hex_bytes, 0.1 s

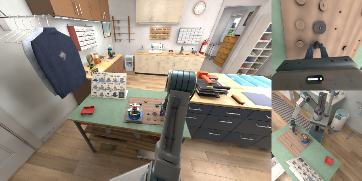R 247 664 572, -8 97 25, -15 -26 96, 23. Base. Camera 1540, 0 57 82, 100 0 0

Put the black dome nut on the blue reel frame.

81F8287648187F57C3FF9800800800
